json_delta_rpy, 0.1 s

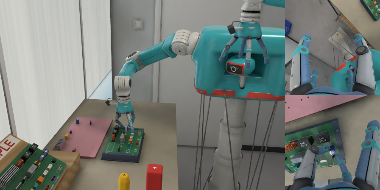R 168 -520 911, 0 6 -100, -57 82 5, 21, tips 0 -17 123, 95 0 109, 0 17 123, -95 0 109. L 349 -56 1304, 0 0 -100, 0 -100 0, 126, tips 0 73 123, 73 0 123, 0 -73 123, -73 0 123. Base. Camera 1305 -225 1512, -92 -17 -35, -19 98 2

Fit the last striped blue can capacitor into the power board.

{"right": {"position": {"x": -2.4, "y": -10.3, "z": 4.4}, "rotation": {"roll": 0.0, "pitch": 0.0, "yaw": 6.1}, "grip": 0.18}}
